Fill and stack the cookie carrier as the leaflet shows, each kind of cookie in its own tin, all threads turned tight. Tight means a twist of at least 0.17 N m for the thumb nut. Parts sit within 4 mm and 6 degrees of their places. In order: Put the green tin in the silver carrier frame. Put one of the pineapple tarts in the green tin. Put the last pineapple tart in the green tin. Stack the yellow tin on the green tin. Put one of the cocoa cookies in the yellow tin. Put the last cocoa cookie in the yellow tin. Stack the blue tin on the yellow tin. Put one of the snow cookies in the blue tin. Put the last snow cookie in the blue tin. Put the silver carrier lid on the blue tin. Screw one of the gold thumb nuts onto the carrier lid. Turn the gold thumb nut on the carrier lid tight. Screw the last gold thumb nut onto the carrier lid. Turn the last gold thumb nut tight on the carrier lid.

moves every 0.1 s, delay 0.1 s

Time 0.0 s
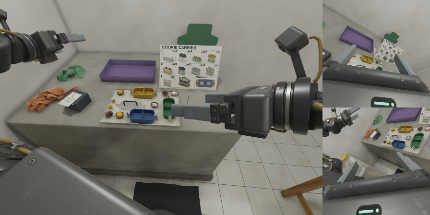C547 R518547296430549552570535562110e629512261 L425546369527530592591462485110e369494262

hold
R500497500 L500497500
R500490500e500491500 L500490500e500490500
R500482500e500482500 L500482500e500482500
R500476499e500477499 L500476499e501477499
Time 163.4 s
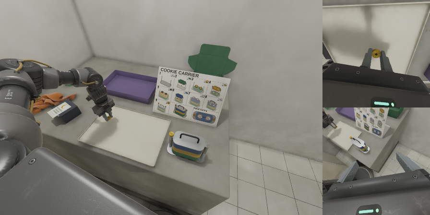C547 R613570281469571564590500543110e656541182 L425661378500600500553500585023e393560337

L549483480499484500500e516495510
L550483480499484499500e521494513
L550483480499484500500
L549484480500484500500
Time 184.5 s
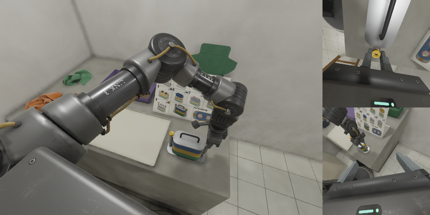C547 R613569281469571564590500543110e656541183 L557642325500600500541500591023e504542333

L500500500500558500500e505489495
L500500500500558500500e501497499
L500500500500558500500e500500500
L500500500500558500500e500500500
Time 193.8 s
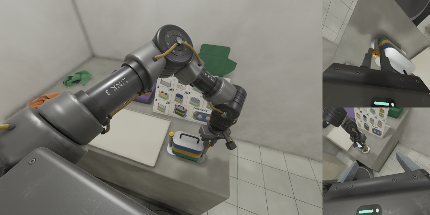C547 R613570281469571564590500543110e656541182 L557643324500600500400500499023e506537330

hold
hold
hold
L499499500501500500510
hold
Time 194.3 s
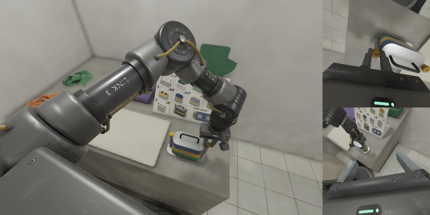C547 R613570281469571564590500543110e656541182 L557643324500600500402500520023e507535329

hold
L500499500
L500500500500487500500
L500500500500465500500
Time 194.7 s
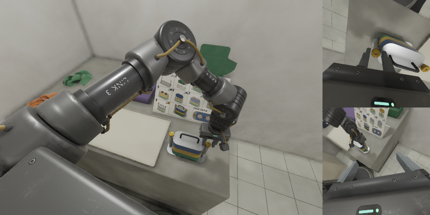C547 R613570281469571564590500543110e656541182 L557643325500600501402500520033e508534329

L500500500500449500500
L500500501500444500500
L500500500500443500500
L500500500500442500500
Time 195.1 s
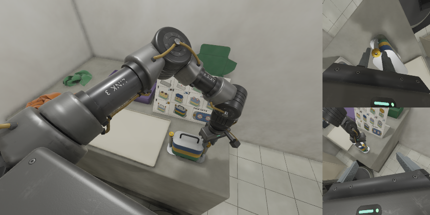C547 R613570281469571564590500543110e656541182 L557643325500600500409500459033e506539331

L500500500500442500500
L499500500500442500500
L499500500500442500500
L500500500500443500500
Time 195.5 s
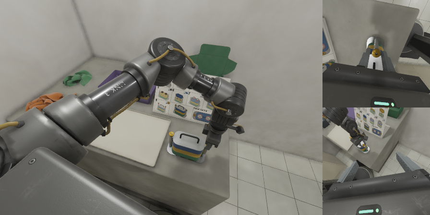C547 R613570281469571564590500543110e656541182 L557643325500600500470500405033e503546334

L500500499500443500500e499507502
L500500500501443500500e501499500
L500500500501442500500e501499500
L500500499500442500500e501499501
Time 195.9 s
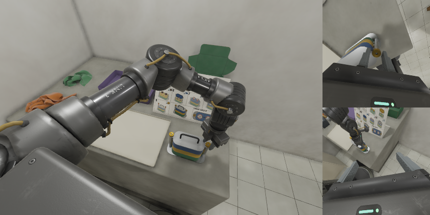C547 R613571281469571564590500543110e656541182 L557643325500600500550500413033e502549335

L500499500500441500500e500501500
L499500500500442500500e500499500
L499501500500443500500
L500500500500442500500e500500500
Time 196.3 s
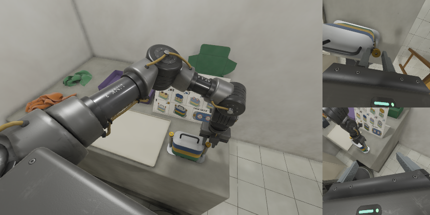C547 R613571281469571564590500543110e656541182 L557643325500600500598500479033e502550335

L500500500500441500500e501498500
L500499500500442500500e501497500
Re500497498 L500499499500443500500e500499500
L499500500500442500500e499501500
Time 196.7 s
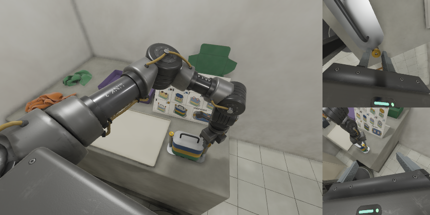C547 R613570281469571564590500543110e656541182 L557643325500600500581500559033e502550335

L499500500500442500500e500500501
L500500500500442500500e501498500
L500500500500443500500e501499500
Re501502501 L500500500500442500500e498502501
